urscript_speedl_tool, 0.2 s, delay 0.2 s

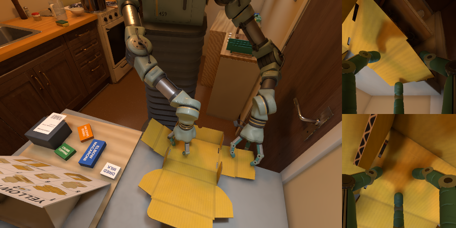R 70 632 408, -1 100 0, 96 1 -29, 56, tips 0 -40 146, 30 17 145, -30 16 145. L 333 621 354, -14 89 -43, 54 43 72, 74, tips 0 46 147, 38 -22 147, -39 -23 147. Base. Camera 649, 2 72 70, 100 -3 0

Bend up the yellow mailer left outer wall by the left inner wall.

speedl(in_tool([0.000, 0.000, 0.000, 0.00, 0.00, 0.00]), a=5) # right
rq_move(145) # right
set_thumb([0.000, 0.000, 0.000]) # right
set_index([0.000, 0.000, 0.000]) # right
set_middle([0.000, 0.000, 0.000]) # right
speedl(in_tool([0.028, -0.038, -0.054, -0.09, 0.26, 0.61]), a=5) # left
rq_move(123) # left
set_thumb([0.000, 0.000, 0.000]) # left
set_index([0.000, 0.000, 0.000]) # left
set_middle([0.000, 0.000, 0.000]) # left
set_base([0.000, 0.000, 0.00])
